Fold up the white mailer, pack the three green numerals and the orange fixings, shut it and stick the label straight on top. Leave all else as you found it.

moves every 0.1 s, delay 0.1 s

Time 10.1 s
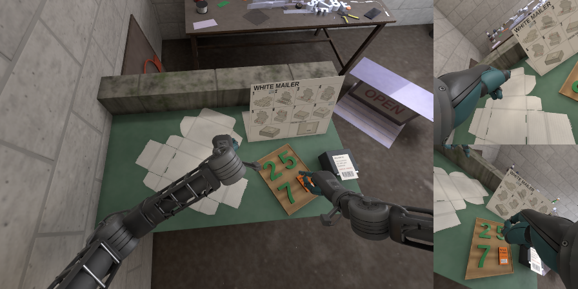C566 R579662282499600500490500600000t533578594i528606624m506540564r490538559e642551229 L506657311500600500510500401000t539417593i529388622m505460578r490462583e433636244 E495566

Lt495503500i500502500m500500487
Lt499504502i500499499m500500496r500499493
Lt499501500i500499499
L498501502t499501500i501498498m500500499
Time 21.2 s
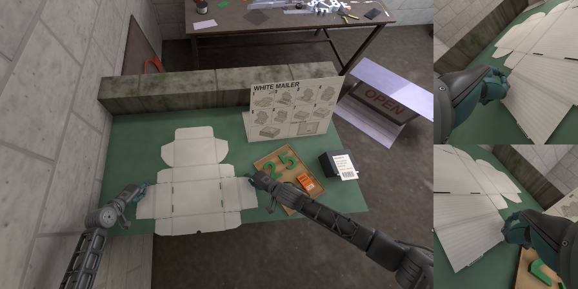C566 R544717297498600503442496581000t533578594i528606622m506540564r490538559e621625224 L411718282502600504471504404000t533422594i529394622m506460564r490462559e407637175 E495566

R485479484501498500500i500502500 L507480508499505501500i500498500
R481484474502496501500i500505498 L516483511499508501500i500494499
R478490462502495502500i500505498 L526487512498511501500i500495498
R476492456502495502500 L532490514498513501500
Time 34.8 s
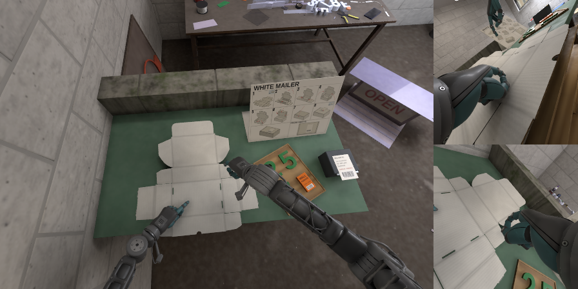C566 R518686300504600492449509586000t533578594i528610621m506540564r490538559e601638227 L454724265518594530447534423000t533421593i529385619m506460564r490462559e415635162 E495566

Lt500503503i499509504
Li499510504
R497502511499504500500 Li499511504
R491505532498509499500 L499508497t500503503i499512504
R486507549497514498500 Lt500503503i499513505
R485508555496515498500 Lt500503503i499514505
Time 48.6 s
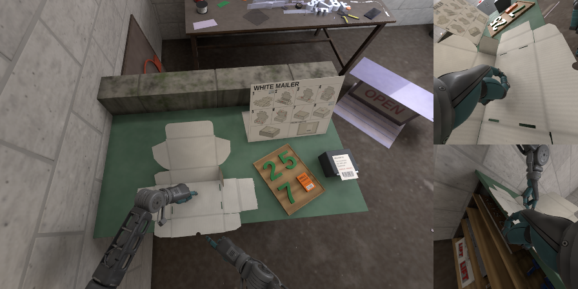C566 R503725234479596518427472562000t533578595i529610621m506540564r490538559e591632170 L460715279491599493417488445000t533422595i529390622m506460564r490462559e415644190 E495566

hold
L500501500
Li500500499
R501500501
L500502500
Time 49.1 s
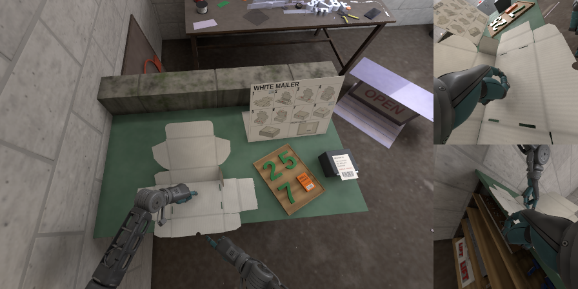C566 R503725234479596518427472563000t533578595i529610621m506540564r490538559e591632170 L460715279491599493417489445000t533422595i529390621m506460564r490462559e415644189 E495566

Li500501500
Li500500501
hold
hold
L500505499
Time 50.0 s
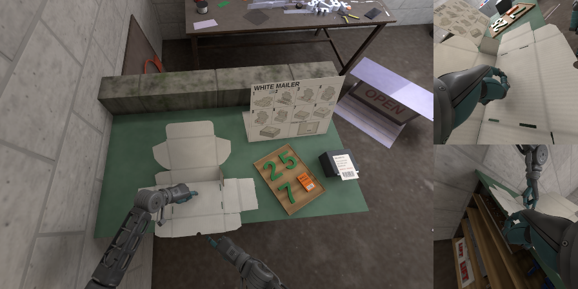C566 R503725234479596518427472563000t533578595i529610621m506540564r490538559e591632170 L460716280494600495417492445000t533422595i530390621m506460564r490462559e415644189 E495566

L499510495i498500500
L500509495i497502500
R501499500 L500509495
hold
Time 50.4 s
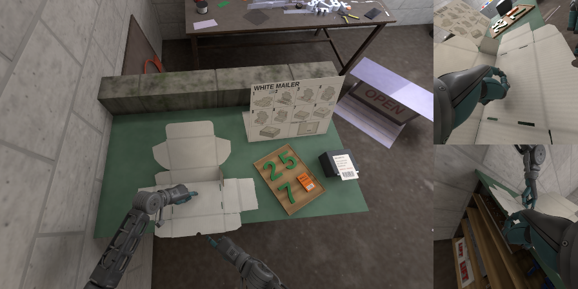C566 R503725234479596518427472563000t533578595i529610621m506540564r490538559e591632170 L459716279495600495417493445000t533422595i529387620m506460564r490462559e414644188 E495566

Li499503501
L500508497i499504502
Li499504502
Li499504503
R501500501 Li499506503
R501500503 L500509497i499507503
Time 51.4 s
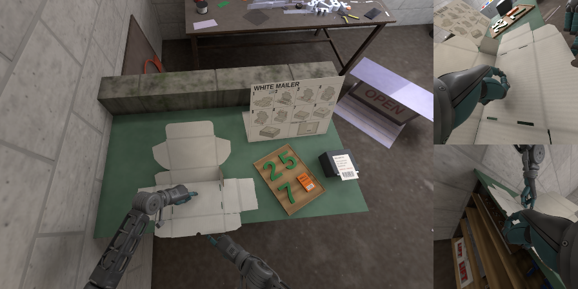C566 R503725236479596518427472563000t533578595i529609622m506540564r490538559e592633172 L459717279495600496417493444000t533422595i529387620m506460564r490462559e414643188 E495566

R501500499 Li498509504
Ri498502499 Li499509503
L500510496497501506500
hold
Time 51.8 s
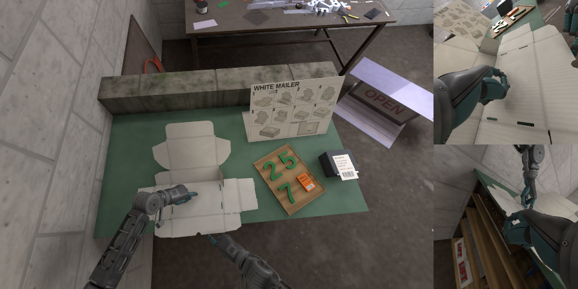C566 R503725236479596518427472562000t533578595i529609622m506540564r490538559e592633172 L459716279495600496417494444000t533422595i529388621m506460564r490462559e414643188 E495566

Li499510503
L499511496497500505500i499511503
Ri499502500 Li499512504
R502499501
R502498503 Li498512504
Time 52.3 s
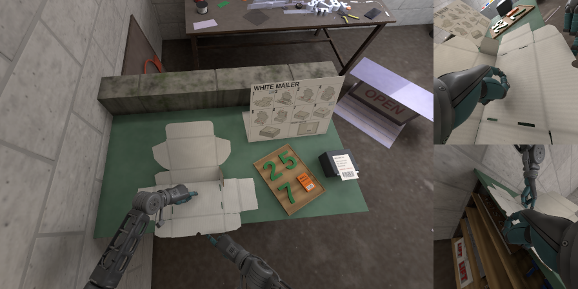C566 R503725236479596518427472562000t533578595i529610622m506540564r490538559e592633172 L459716279495600496417494445000t533422595i529388621m506460564r490462559e414644188 E495566

R502496504i499502499 Li498513504
R501493505i498503498
R501490506 Li498514504
R501487507i497504498
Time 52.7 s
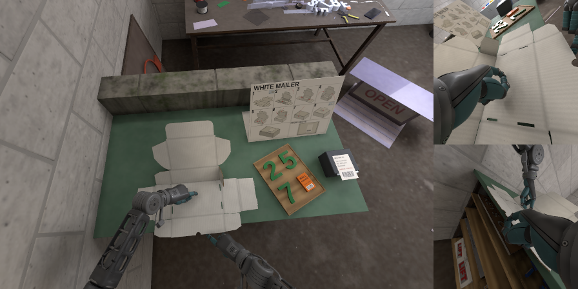C566 R503723237479596517426473562000t533578595i531608622m506540564r490538559e595633174 L460716279495600496417494445000t533422595i529388621m506460564r490462559e414643188 E495566

R500483509i496505499
R499480511 Li499515504
R499478515i496507498
R499478519500501500500i495506498 Li500516505
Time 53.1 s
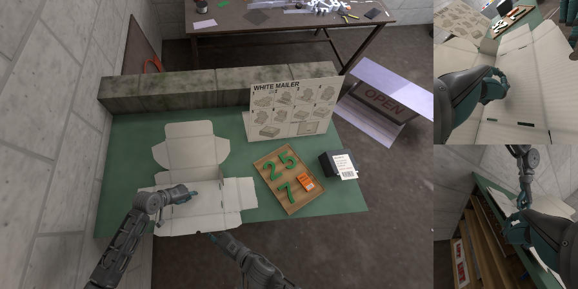C566 R503716240479596517426473562000t533578595i530605623m506540564r490538559e599632177 L460716279495600496417494444000t533422595i528388620m506460564r490462559e414644188 E495566

R503480524499501499500
R507482529498500497500i494507497 Li500516505
R507484530496500494500i495507497 Li500517505
R503485529495501493500i495507497 Li499518505
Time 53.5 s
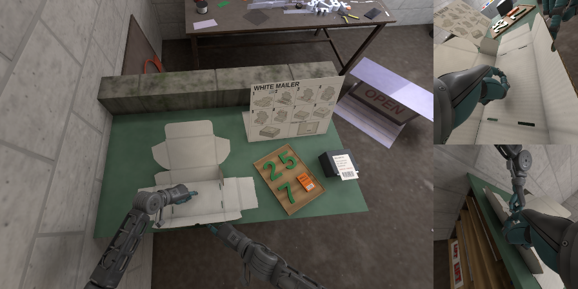C566 R504708249483597515424477561000t533578595i528611621m506540564r490538559e607633189 L460716279495600496417494444000t533422595i529388621m506460564r490462559e414644188 E495566

R499490530495502494500i496504498
R498495531496501496500 L498512494
R498501530497501498500 Li500518505
R499506526499501499500i497504498
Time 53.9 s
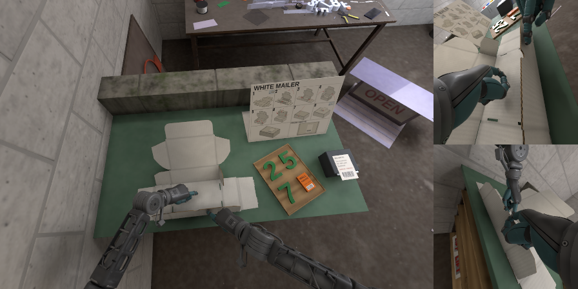C566 R504706261489599509423486562000t533578595i527611621m506540564r490538559e606636202 L460716280495600496417494444000t533422595i529389621m506460564r490462559e414644188 E495566

R499508519 Li499518505
R500507513i498503499
R500505507i499502499
R501502503 Li499518505
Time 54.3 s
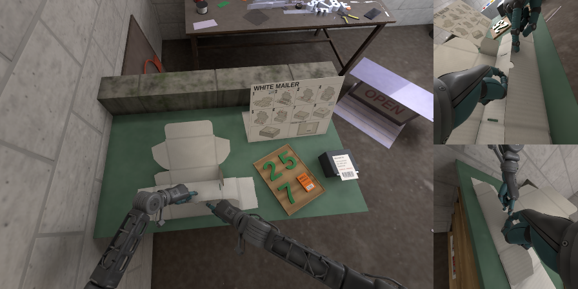C566 R503708266489599509423486562000t533578595i528612620m506540564r490538559e605638206 L460716280496600496417494444000t533422595i529389621m506460564r490462559e414644188 E495566

R501498496i499502499 Li499518505
R502493489
R502490481498501498500
R502491476497501496500i499501500 L497512493
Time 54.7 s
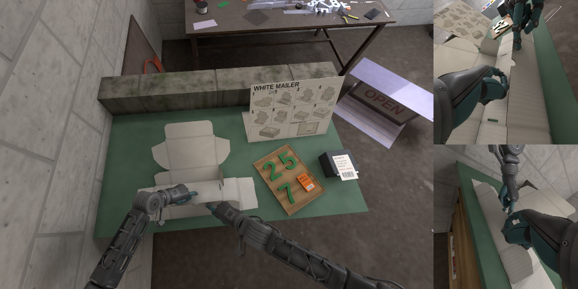C566 R504706262489599508423487563000t533578595i528613620m506540564r490538559e606637203 L460716280496600496417494444000t533422595i529390621m506460564r490462559e414644188 E495566

R502495473497501496500i500501500
R502499473497501496500
R501500483i500499501
Ri500498501
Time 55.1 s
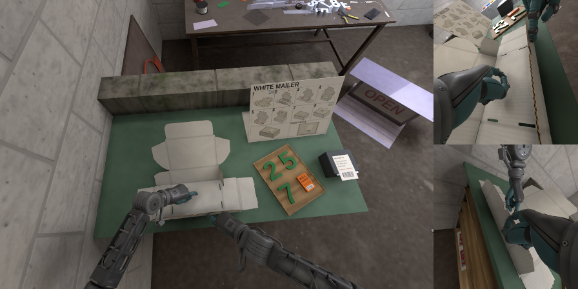C566 R505704253494600505423492564000t533578595i528613620m506540564r490538559e606636197 L460716280496600496417494444000t533422595i529390621m506460564r490462559e414644188 E495566

R500500499499500499500i500497501
Li499518504
Ri500498501
hold
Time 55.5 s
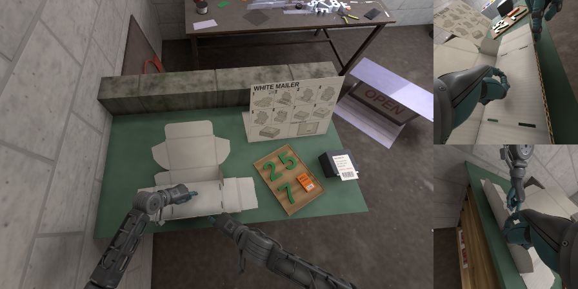C566 R505704253495600505423493564000t533578595i528610621m506540564r490538559e606636198 L460716280496600496417494444000t533422595i529390621m506460564r490462559e414644188 E495566

Li499518504
R499500498
R499501497i500501500
hold
Ri500502499 Li498519505
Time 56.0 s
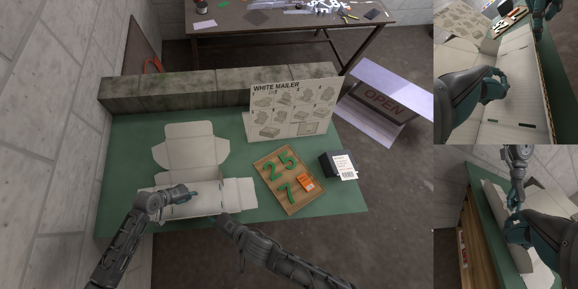C566 R505704253495600505423493564000t533578595i529609622m506540564r490538559e606636197 L460716280496600496417494444000t533422595i529390621m506460564r490462559e414644188 E495566

Ri500501499
Ri500502499
R507501497499499500500
R518504495498498499500
R534506494497498497500e527482509
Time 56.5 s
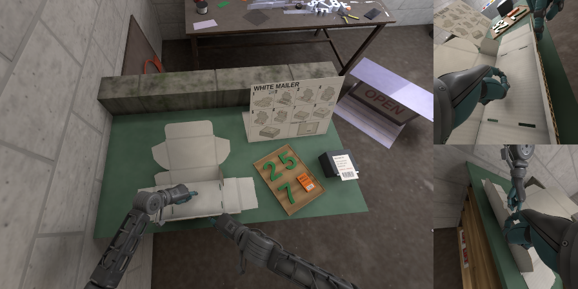C566 R506705252495600504423494563000t533578595i529610621m506540564r490538559e607635198 L460716280496600496417494444000t533422595i529390621m506460564r490462559e414644188 E495566

R546506492497499496500e535475508
R548505494497500497500i500499500 Li499519505
R540505498
R532504502
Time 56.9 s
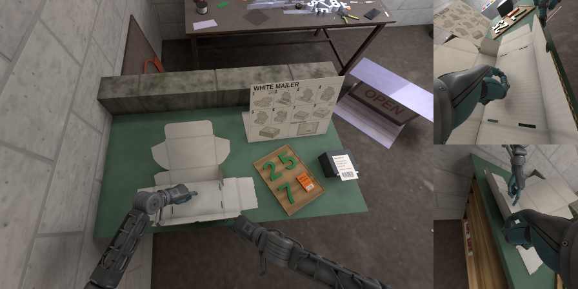C566 R526707250499600500422500562000t533578595i529610621m506540564r490538559e622624201 L460716280496600496417494444000t533422595i529390621m506460564r490462559e414644188 E495566

R530504503
R523504505
R510505509
R500503516500498499500
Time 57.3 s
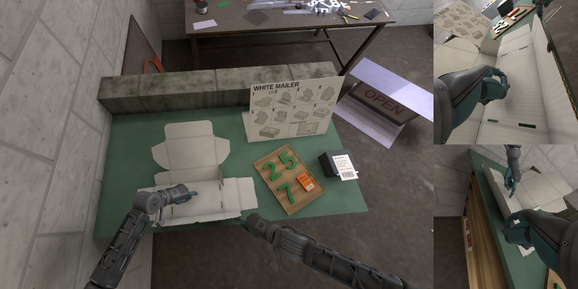C566 R535709253500600500422500562000t533578595i529609621m506540564r490538559e627618204 L460716280496600496417494444000t533422595i529391622m506460564r490462559e414644188 E495566

R497497524499494498500
R496491530498491497500
R492490529497489496500
R486490525497489496500i500502500
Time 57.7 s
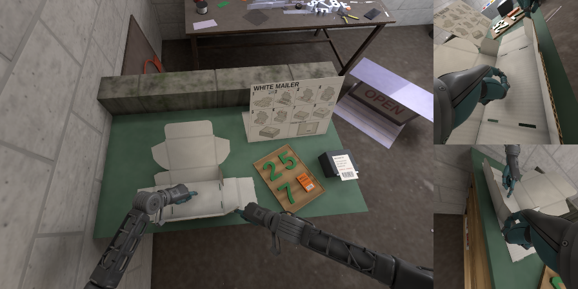C566 R533706264504600498415504552000t533578595i529608622m506540564r490538559e627620217 L460716280496600496417494444000t533422595i529390622m506460564r490462559e414644188 E495566

R481490522497489496500
R477491518498490497500
R475493513498490497500i499503499
R475494505498490497500
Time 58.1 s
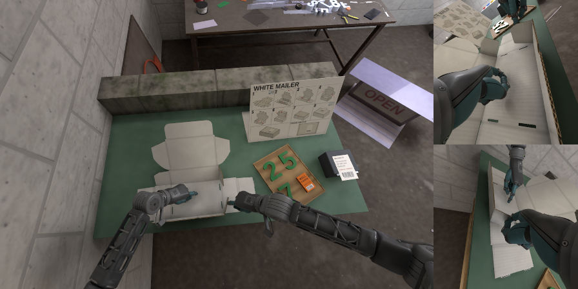C566 R524703272509599496408510539000t533578595i529609622m506540564r490538559e620624229 L460716280496600496417494444000t533422595i529390622m506460564r490462559e414644188 E495566

R475494499498490496500
R476495493499490496500i500503498 Li498518504
R478497489499491497500i501503498
R482500487499492497500
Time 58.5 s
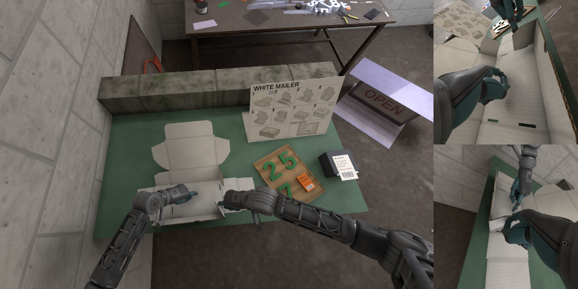C566 R514700271515599496404516525000t533578595i528611621m506540564r490538559e613629235 L460716280496600496417494444000t533422595i529390621m506460564r490462559e414644188 E495566

R485502486499492497500i501501499
R488504486499493497500i501500500
R491505486499493498500i501499500
R494504488499495498500
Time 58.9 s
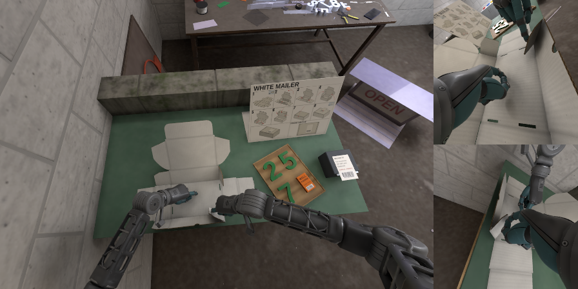C566 R510701266519598497403519516000t533578595i528611621m506540564r490538559e609631237 L460716280496600496417494444000t533422595i529390621m506460564r490462559e414644188 E495566

R497503492
R499494495i501499500
R500480497
R500468498i501500501
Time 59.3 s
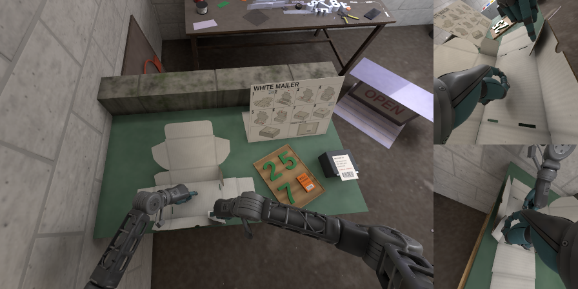C566 R509698264520598497403521513000t533578595i529609621m506540564r490538559e608632237 L460716280496600496417494444000t533422595i529390621m506460564r490462559e414644188 E495566

R500464499
R500472499500500500500
R500486499i499500500 Li499518505
hold
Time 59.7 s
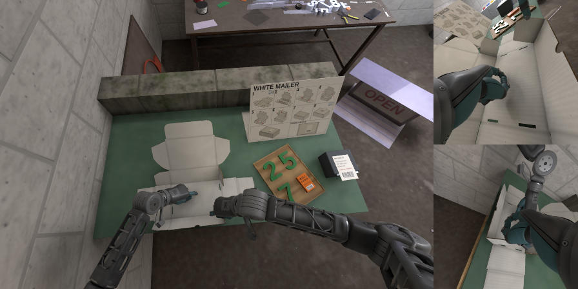C566 R509687264520598497403520513000t533578595i529610622m506540564r490538559e609630239 L460716280496600496417494444000t533422595i529390621m506460564r490462559e414644188 E495566

hold
hold
hold
hold
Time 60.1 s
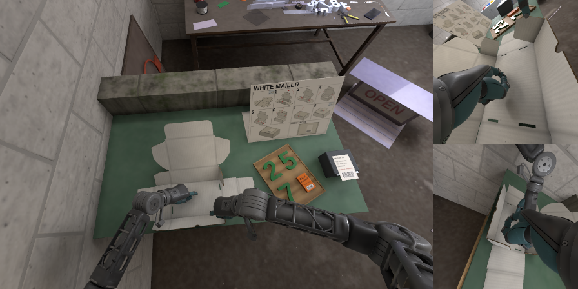C566 R509687264520598497403521513000t533578595i529610621m506540564r490538559e609630239 L460716280496600496417494444000t533422595i529390621m506460564r490462559e414644188 E495566

hold
B500499501
R499501498500501500500 L496512494 B500498503
R498501498 L496512495497502506500 B500496505
R497500498500502500500 L495512496497503506500 B500494508
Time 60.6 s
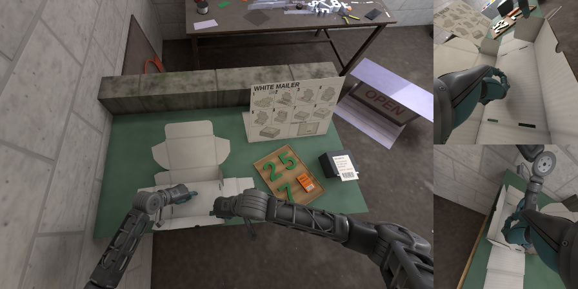C566 R508687264520598497403521513000t533578595i529610621m506540564r490538559e609630239 L460716280496600496417494444000t533422595i529390621m506460564r490462559e414644188 E495566

R497500498500502500500 L495512496496503506500i498518504 B500492511
R497500497500503500500 L495512497496503506500 B500490514
R496501497500503500500 L494512498497504506500 B500489516
R495500497500503500500 L493512499497505506500 B499487517
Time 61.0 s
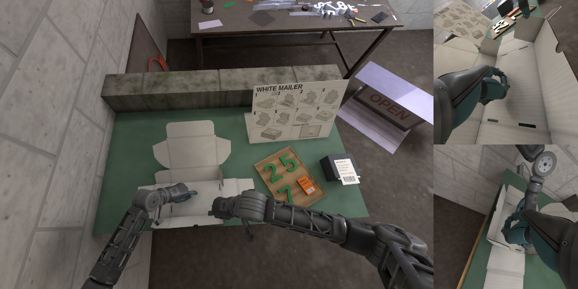C566 R509693262520598497404521516000t533578595i529610621m506540564r490538559e610636239 L461722280496600496415494447000t533422595i529390621m506460564r490462559e416649189 E495566

R494500498500504500500 L493512499497505506500 B499486519
R494500498500504500500 L493512500497505506500 B499485520
R494501499500504500500 L493512501497505507500 B499485522
R494501499500504500500 L492512501497505507500 B499484523
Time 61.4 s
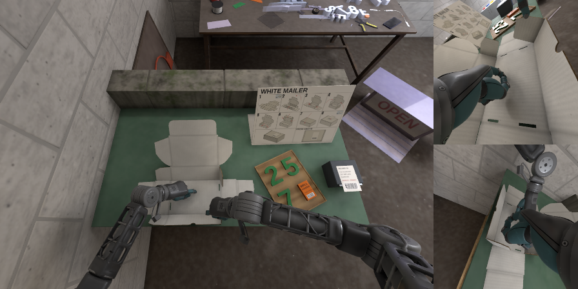C566 R505686259520598496405521522000t533578595i529610621m506540564r490538559e606631234 L458715280495600497412494453000t533422595i529390621m506460564r490462559e412642190 E495566

R493500499500505500500 L492512502497505506500 B499483523
R493500500500505500500 L492512503497505506500i498519505 B498483523
R493500500500505500500 L493512503498505506500 B497483523
R494500500500504500500 L493512503498505507500 B497484523
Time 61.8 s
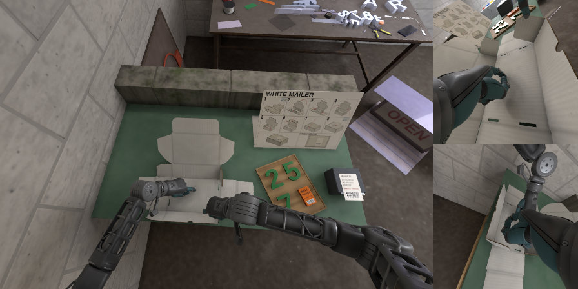C565 R504687264520598495406521527000t533578595i529610621m506540564r490538559e605635240 L458716286495600497410494457000t533422595i530389621m506460564r490462559e415644197 E495566

R495500501500504500500 L493512503498505507500i497520505 B498484521
R494501501500504501500 L493512503498505507500i497520506 B498485520
R494501502500504501500 L494512503498504506500 B497487519
R495500500500503500500 L494512502498504507500i496520505 B497488518
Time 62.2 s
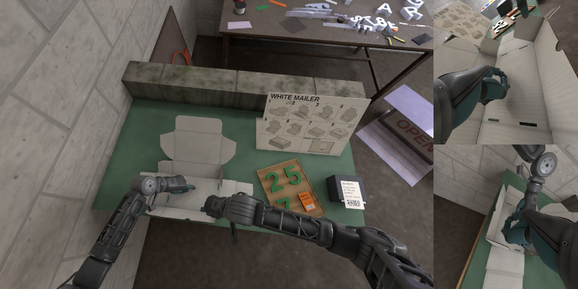C565 R502685265519598493408520534000t533578595i529610621m506540564r490538559e602634237 L458714291495600498407494465000t533422595i530390621m506460564r490462559e411641204 E495566

R496500501500503500500 L494512502498503507500 B497489515
R497500502500503500500 L494512502498503507500i497520505 B498491513
R497500500 L494512499i496521505 B498493511
R497500501500502500500 L494512499498502507500 B499495508
